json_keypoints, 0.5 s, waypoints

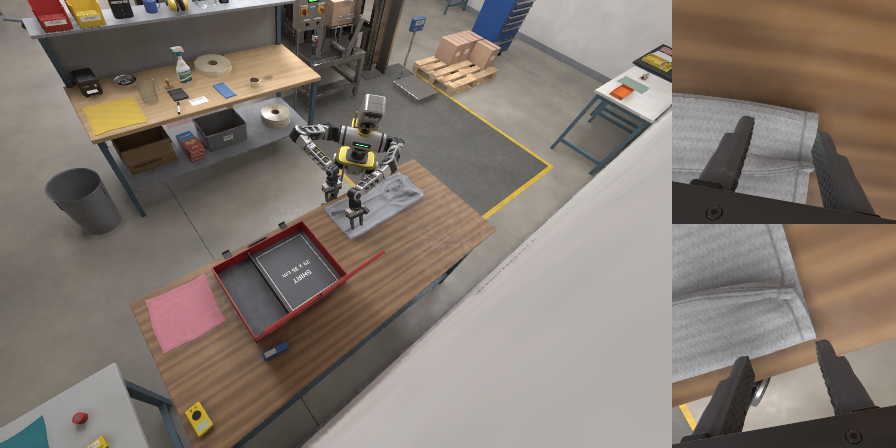R 459 -123 99, 9 10 -99, 63 -77 -2, 51. L 622 52 98, 26 27 -93, 64 -77 -4, 48. Base. Camera 1702 -109 1512, -60 2 -80, -14 98 13
{"right": {"points": [447.9, -135.2, 217.4, 436.8, -95.5, 99.3, 481.7, -150.1, 97.8]}, "left": {"points": [590.1, 20.0, 209.3, 643.2, 26.3, 96.6, 599.9, 78.5, 99.6]}, "base": [0.0, 0.0, 0.000]}

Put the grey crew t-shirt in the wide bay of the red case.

{"right": {"points": [451.7, -126.9, 143.1, 437.6, -90.1, 24.4, 488.7, -139.1, 24.3]}, "left": {"points": [597.4, 15.3, 134.2, 652.8, 23.9, 22.8, 603.8, 71.0, 22.8]}}
